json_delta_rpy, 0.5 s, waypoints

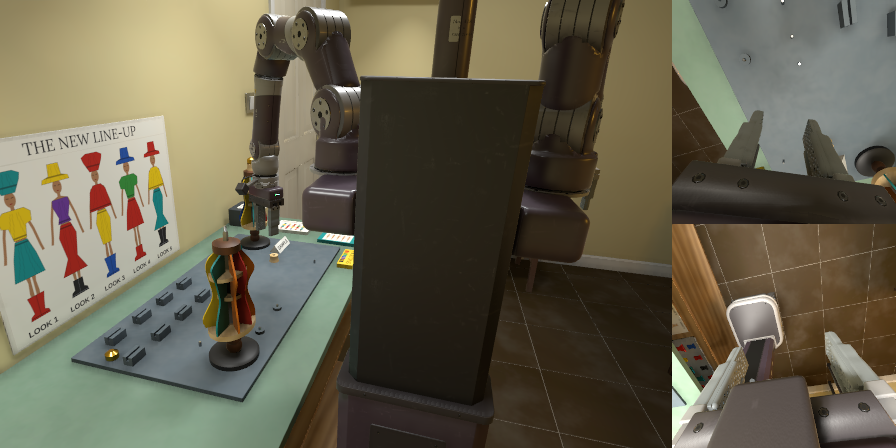R 304 -279 350, 0 0 -100, 0 -100 0, 94. L 256 450 208, -2 0 -100, 48 88 -1, 48. Base. Camera -712 -6 621, 90 24 -35, 26 -96 2

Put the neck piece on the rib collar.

{"right": {"position": {"x": 0.1, "y": -0.1, "z": -0.1}}, "left": {"position": {"x": 138.2, "y": 36.8, "z": -88.6}, "rotation": {"roll": -0.6, "pitch": -0.8, "yaw": -32.1}}}
